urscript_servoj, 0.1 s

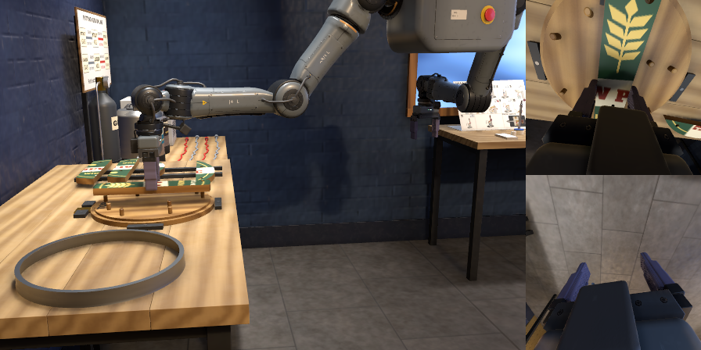R joints 19 4 15 80 -7 -99 -9, 529 -365 857, 0 0 -100, 0 -100 0, 94. L joints 3 33 83 64 8 -97 -18, 82 819 889, 0 0 -100, 96 -28 0, 56. Torso joints 507. Base. Camera -1213 1019 1208, 91 -35 -23, -36 -93 -2
servoj([0.3306, 0.0700, 0.2585, 1.3892, -0.1185, -1.7275, -0.1499]) # right
rq_move(0) # right
servoj([0.0469, 0.5814, 1.4475, 1.1113, 0.1338, -1.6928, -0.3084]) # left
rq_move(103) # left
set_torso([0.507])
set_base([0.000, 0.000, 0.0000])

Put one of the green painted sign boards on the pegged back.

servoj([0.0499, 0.5828, 1.4454, 1.0974, 0.1338, -1.6803, -0.3069]) # left
rq_move(129) # left
set_base([0.000, 0.000, 0.0002])
